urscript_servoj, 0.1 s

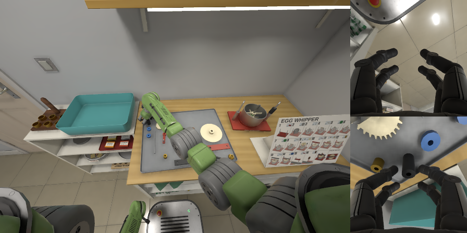R joints -29 41 25 27 32 -86 -84, 655 159 909, 25 28 -93, -74 67 0, 36, tips 18 -26 147, 18 26 147, -18 26 146, -18 -26 147. L joints -2 -18 -12 73 146 58 147, 130 256 508, -9 24 -97, -83 51 21, 40, tips 18 28 147, 18 -28 147, -18 -28 147, -18 28 147. Torso joints 738. Base. Camera 109 -4 1580, 64 -4 -77, -7 -100 0
servoj([-0.5121, 0.7115, 0.4388, 0.4792, 0.5604, -1.5010, -1.4728]) # right
rq_move(182) # right
set_thumb([0.018, -0.026, 0.147]) # right
set_index([0.018, 0.026, 0.147]) # right
set_middle([-0.018, 0.026, 0.146]) # right
set_ring([-0.018, -0.026, 0.147]) # right
servoj([-0.0338, -0.3205, -0.2107, 1.2723, 2.5557, 1.0171, 2.5571]) # left
rq_move(174) # left
set_thumb([0.018, 0.028, 0.147]) # left
set_index([0.018, -0.028, 0.147]) # left
set_middle([-0.018, -0.028, 0.147]) # left
set_ring([-0.018, 0.028, 0.147]) # left
set_torso([0.738])
set_base([0.000, 0.000, 0.0000])

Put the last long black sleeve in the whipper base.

servoj([-0.5121, 0.7109, 0.4397, 0.4796, 0.5605, -1.5017, -1.4725]) # right
rq_move(209) # right
set_thumb([0.018, -0.017, 0.147]) # right
set_index([0.018, 0.021, 0.147]) # right
set_middle([-0.018, 0.017, 0.146]) # right
set_ring([-0.018, -0.019, 0.147]) # right
rq_move(175) # left
set_base([0.000, 0.000, 0.0001])
